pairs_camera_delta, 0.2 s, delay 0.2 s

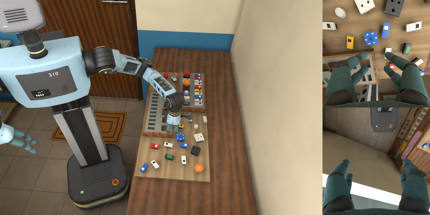R -505 148 803, 0 65 76, 95 -23 20, 112, tips 19 -66 131, 19 66 131, -19 66 131, -19 -66 131. L 64 108 1230, 0 64 77, -21 75 -63, 37, tips 18 26 131, 19 -26 131, -19 -26 131, -19 26 131. Base. Camera 1132, 0 -65 -76

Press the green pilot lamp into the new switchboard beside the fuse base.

R: position x=+0 y=+1 z=+0 rotation rx=+0.0 ry=+0.0 rz=+0.0 index index_x=+0 index_y=+0 index_z=+0 | L: position x=-24 y=+106 z=-45 rotation rx=-0.9 ry=+1.9 rz=+2.3 grip=-1 thumb thumb_x=+0 thumb_y=+1 thumb_z=+0 index index_x=+0 index_y=-1 index_z=+0 middle middle_x=+0 middle_y=+0 middle_z=+0 ring ring_x=+0 ring_y=+0 ring_z=+0
